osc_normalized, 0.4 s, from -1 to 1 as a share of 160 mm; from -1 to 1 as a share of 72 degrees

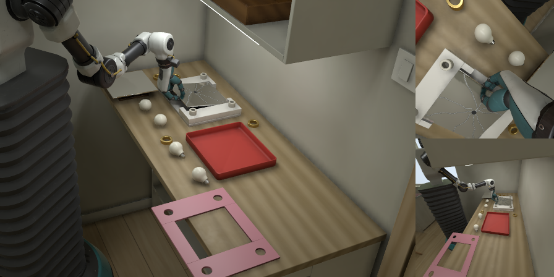R 557 -312 56, 59 -48 -65, -51 41 -76, 0, tips 16 48 121, 23 62 124, 7 61 125, -10 43 56, -22 42 51. Base. Camera -1045 -1075 1033, 77 31 -55, 41 -91 6

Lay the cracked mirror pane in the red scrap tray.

[0.016, -0.014, 0.083, -0.092, -0.112, 0.000, 1.00, 0.000, 0.000, 0.000, 0.000, 0.000, 0.000, 0.000, 0.000, 0.000, 0.000, 0.000, 0.000, 0.000, 0.000, 0.000, 0.000, 0.000, 0.000]
